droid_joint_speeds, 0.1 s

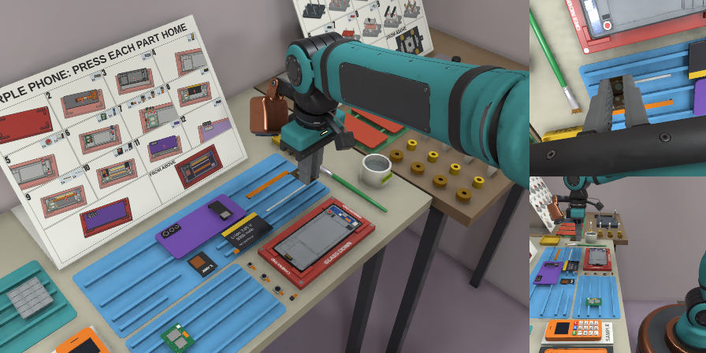R joints 37 -3 112 1 71 -16, 498 -328 65, 0 1 -100, 36 93 1, 13. Camera 264 336 702, 32 -66 -68, -90 -44 0

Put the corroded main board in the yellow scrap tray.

[0.17, 0.35, -0.37, 0.00, 0.03, -0.17, 0.90]
